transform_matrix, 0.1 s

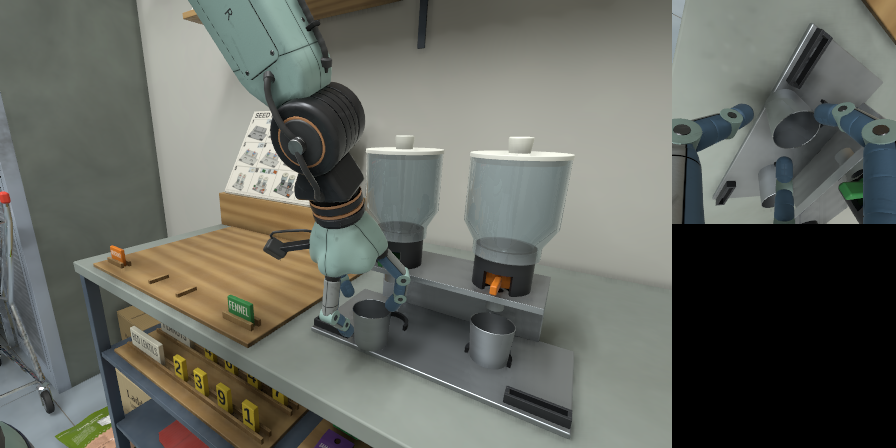R 387 -222 80, 36 -1 -93, 93 -1 36, 63, tips 0 -39 147, 34 20 147, -34 20 147. Base. Camera 18 -429 311, 80 54 -26, 56 -83 0
matrix: 0.014 0.932 0.362 0.387 1.000 -0.013 -0.005 -0.222 0.000 0.362 -0.932 0.080; gripper: 0.063; thumb: 0.000 -0.039 0.147; index: 0.034 0.020 0.147; middle: -0.034 0.020 0.147
base: 0.000 0.000 0.000

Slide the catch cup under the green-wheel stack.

matrix: 0.014 0.887 0.462 0.373 1.000 -0.013 -0.004 -0.222 0.003 0.462 -0.887 0.076; thumb: 0.000 -0.040 0.147
